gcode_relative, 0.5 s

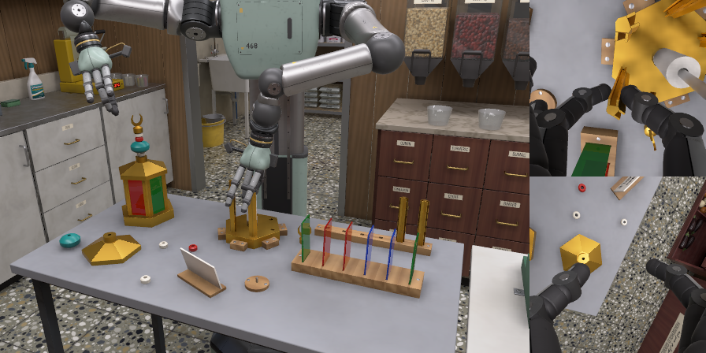R 521 -359 1243, 26 35 -90, 91 22 35, 53, tips 0 -36 145, 23 103 129, 0 35 147, -23 103 129. L 465 -30 989, 5 -20 -98, -94 31 -11, 7, tips 0 12 144, 23 -79 145, 0 -13 146, -23 -78 146. Base. Camera 1613 141 1489, -93 -10 -36, -10 99 -2

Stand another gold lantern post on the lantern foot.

T1 G91 G1 X0.0 Y0.0 Z0.0 A0.0 B0.0 C0.0 S53.3
T2 G91 G1 X0.5 Y4.0 Z27.0 A0.1 B0.1 C-3.5 S33.1
T2 M100 (thumb) 0.0 14.8 1.6
T2 M100 (index) 0.0 -21.3 -14.0
T2 M100 (middle) 0.0 -10.5 0.6
T2 M100 (ring) 0.0 -22.3 -14.8
